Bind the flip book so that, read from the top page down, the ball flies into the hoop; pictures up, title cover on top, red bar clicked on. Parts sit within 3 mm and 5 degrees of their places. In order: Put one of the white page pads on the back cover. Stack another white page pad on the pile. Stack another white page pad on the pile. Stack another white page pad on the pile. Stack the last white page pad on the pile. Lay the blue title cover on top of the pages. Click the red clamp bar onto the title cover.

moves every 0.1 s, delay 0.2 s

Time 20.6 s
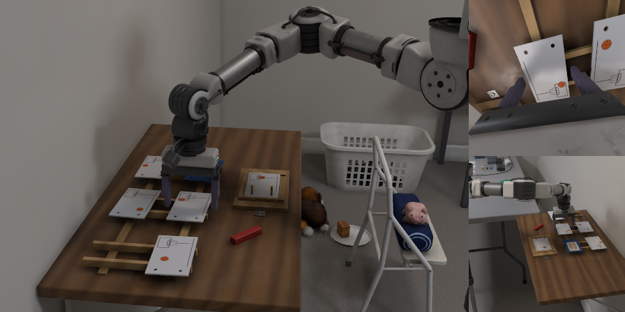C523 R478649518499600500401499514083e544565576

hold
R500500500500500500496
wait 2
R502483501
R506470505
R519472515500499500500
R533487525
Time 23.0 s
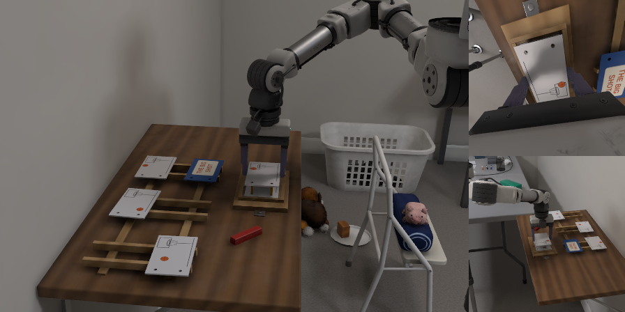C523 R518643548500600499401500512075e587554598

R499504499
R499506500
R500508500
R500510500
R500511500500500500515
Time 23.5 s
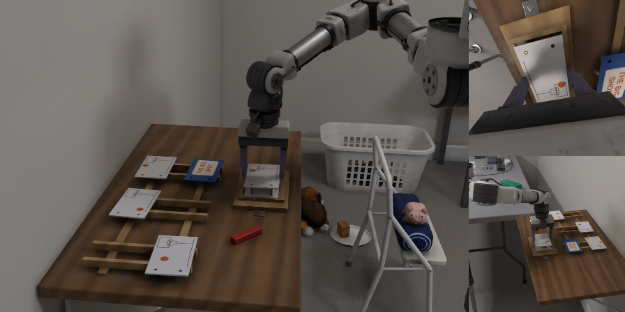C523 R517645548500600499401500511076e586556598

R500507500
hold
hold
hold
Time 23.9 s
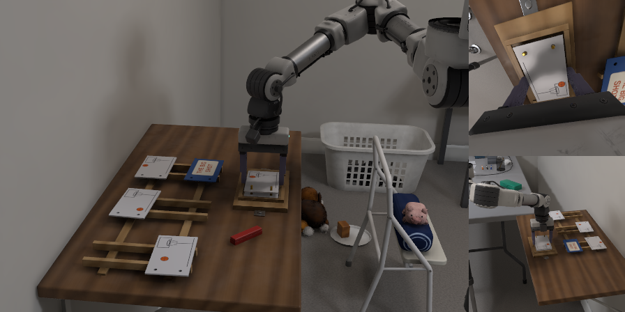C523 R517649548500600499401500511075e586557598

hold
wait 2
R494485502
R485473505
R469477510
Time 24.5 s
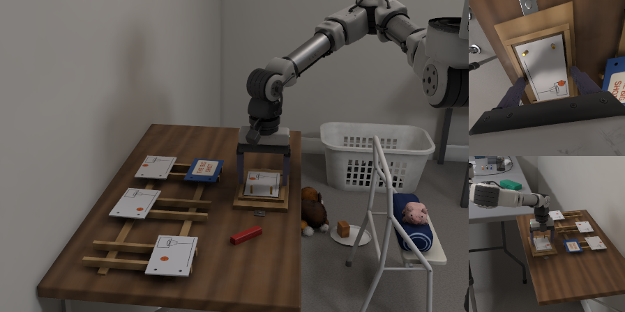C523 R517648548500600499401500511091e586556598

R456491513
R448499515501500500500
R447499516
R446498517
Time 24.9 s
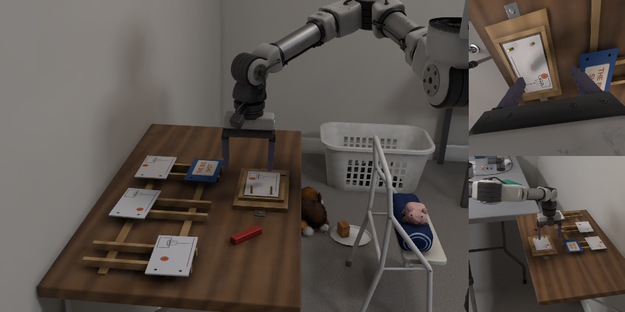C523 R504641552500600499401501511091e577556595

R446499517500500501500
R446500516
R447499516
R447499516
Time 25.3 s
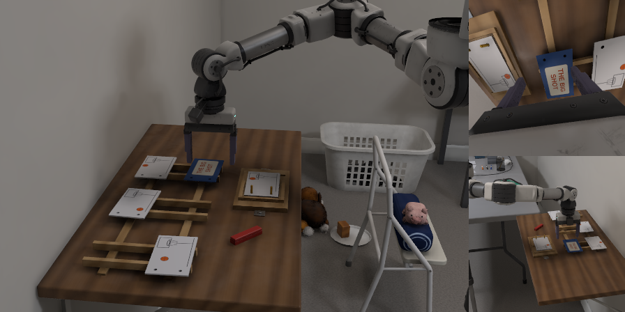C523 R485640559501600500401501511091e566560591

R448499516
R454503514
R464506511
R480508507
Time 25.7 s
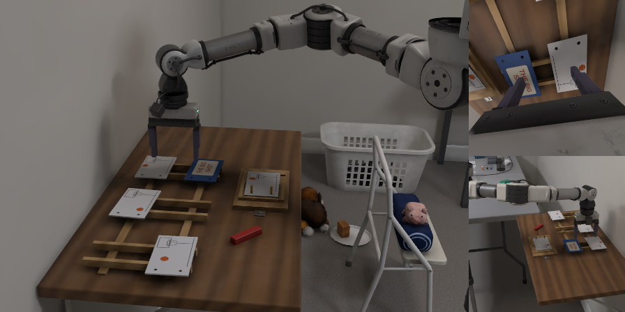C523 R463640566501600499401501511091e550565582

R492507503
R499505501
R500503500
hold
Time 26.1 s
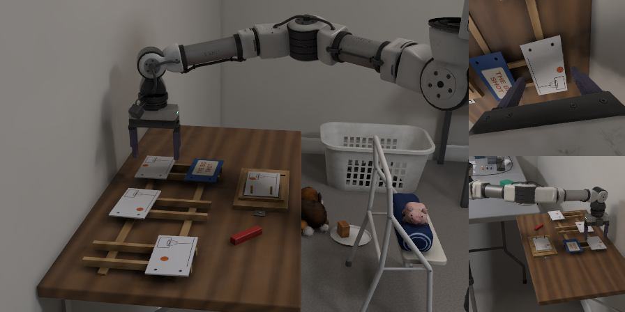C523 R454643569501600500401501511091e543569576

hold
hold
R500507501
R500513501500500501500
R500516500
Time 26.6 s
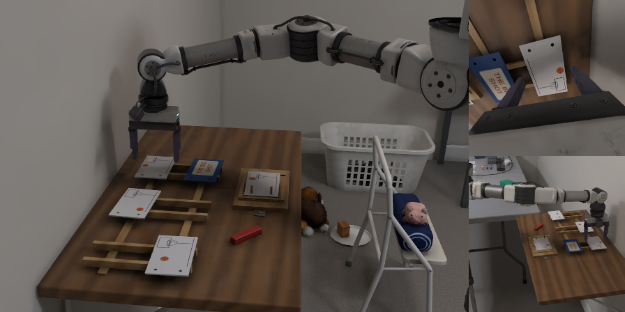C523 R454644569500600500401500511091e543570576

R500513500
hold
hold
R500500501
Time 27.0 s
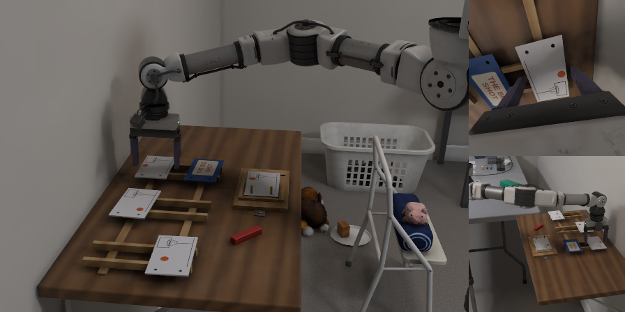C523 R454650569499600500401499511091e543573576

R500500500500500500481
hold
hold
hold
hold
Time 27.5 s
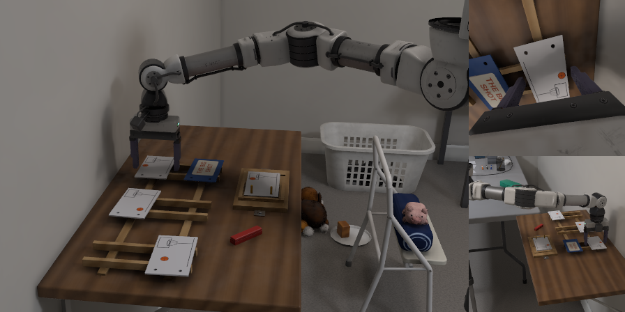C523 R454650569499600500401499511086e543573576

hold
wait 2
R503482499
R510467497
R527470492
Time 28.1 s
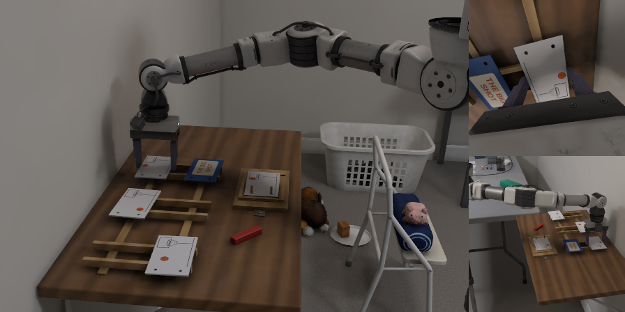C523 R454650569500600500401500511075e543573576

R545487486
R553498484
R555500483
R555501482
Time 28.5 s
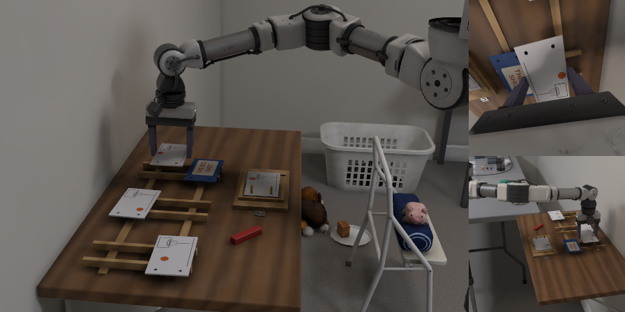C523 R469640564498600501401498511075e556563586

R555501482500500499500
R556501483
R556501483
R555501483
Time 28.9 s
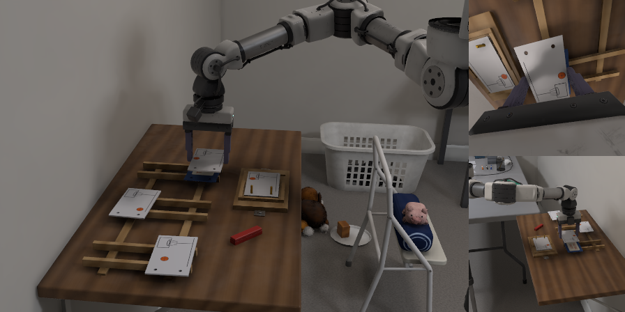C523 R488640557499600501401499511075e567559592

R553501483
R546504485
R537507489
R521508494
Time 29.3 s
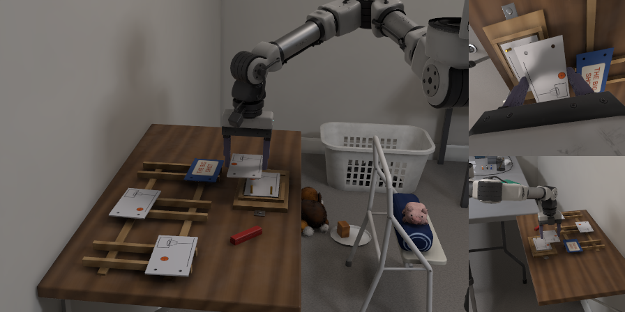C523 R510640550499600500401498511075e582554596

R508508498
R500506499
R499503500
hold
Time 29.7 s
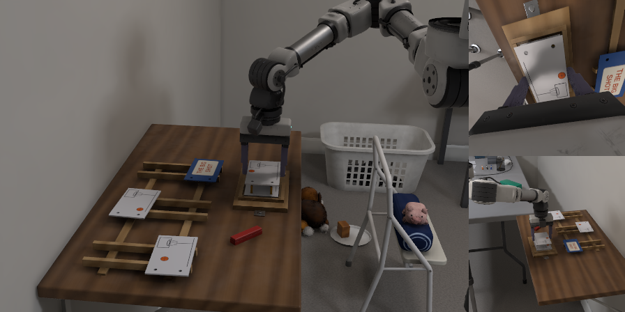C523 R518643548499600500401499511075e587553598

R500501500
hold
hold
hold
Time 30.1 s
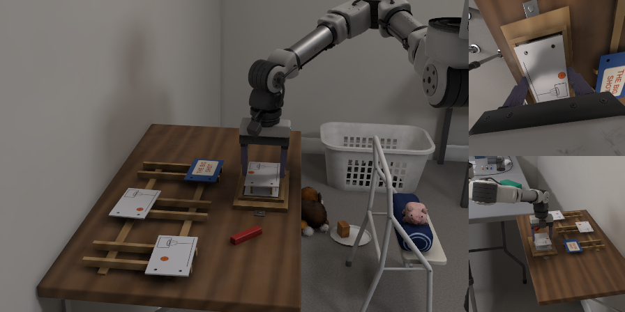C523 R518644548499600500401499511075e587554598

R500502500
R500506500500501500500
R500511500
R500513500500500500516
R499509500
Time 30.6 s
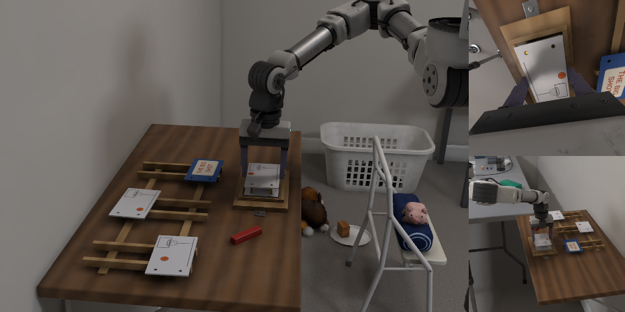C523 R518645548499600500401499512076e586555598

hold
hold
hold
hold
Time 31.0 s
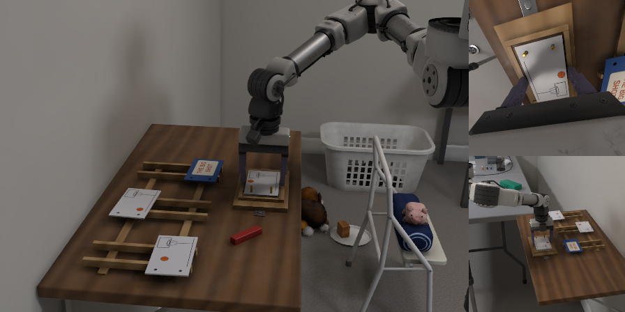C523 R517648547499600500401499511092e586557598

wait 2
R498486495
R493474488
R485478473
R478491460
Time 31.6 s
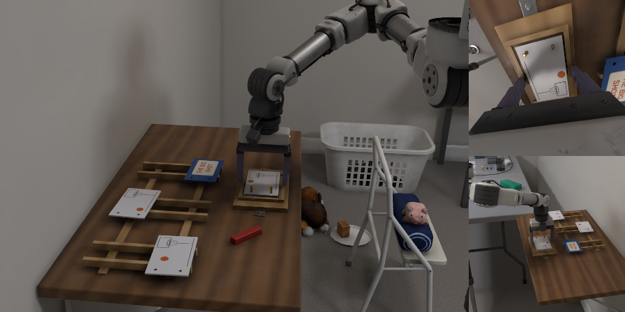C523 R517647547499600500401499511092e586556598

R474499453500499499500
R473500452
R473500453500499500500
R473499453
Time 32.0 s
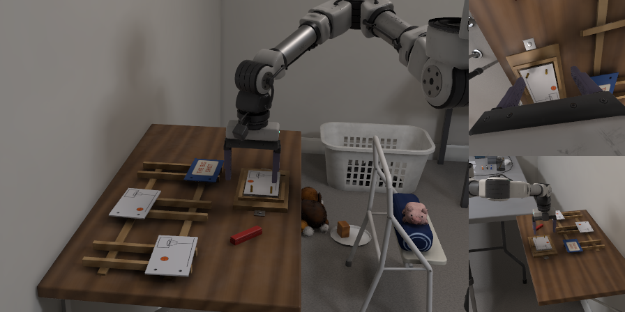C523 R509641533499600500401499511092e571554592

R473499453
R473499453
R474500453500499500500
R474500453
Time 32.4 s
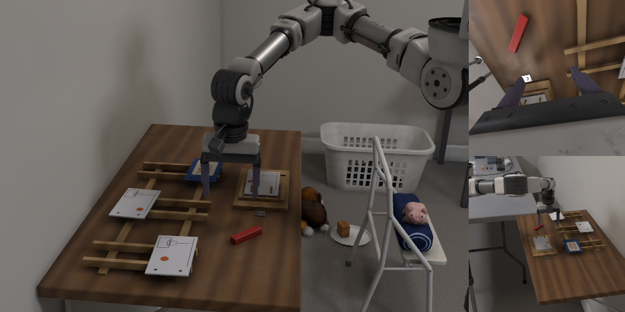C523 R497641513500600500401500510092e552556581

R473500452
R473499453499499501500
R473499453
R474500454
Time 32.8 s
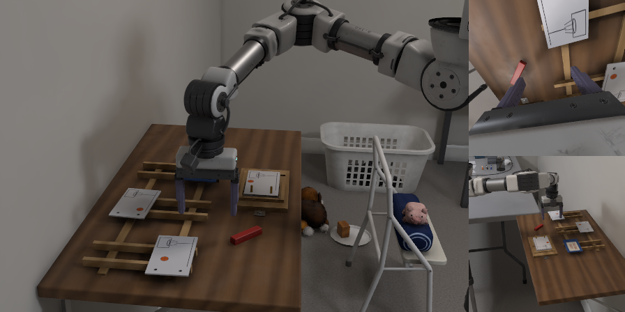C523 R486641494500600500400500509092e536559566

R478503459
R482506469500499500500
R490507483
R496507494
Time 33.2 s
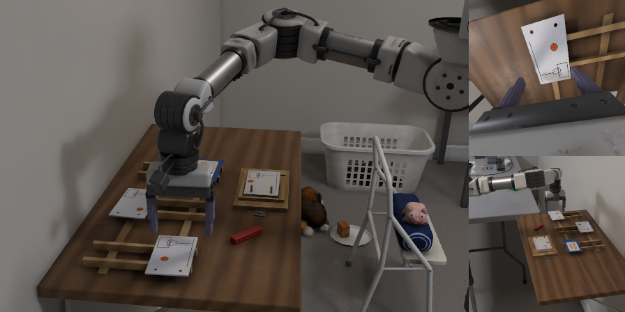C523 R476641475500600500400500508092e525562549

R500505500
R500503501
hold
hold
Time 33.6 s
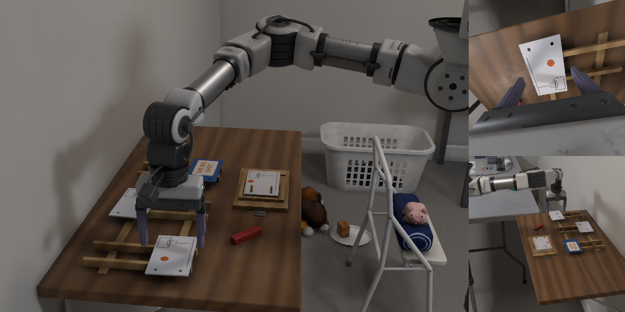C523 R473644471500600500400500508092e523565544

R500500500
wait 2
R500506500
R500511499
R499513499
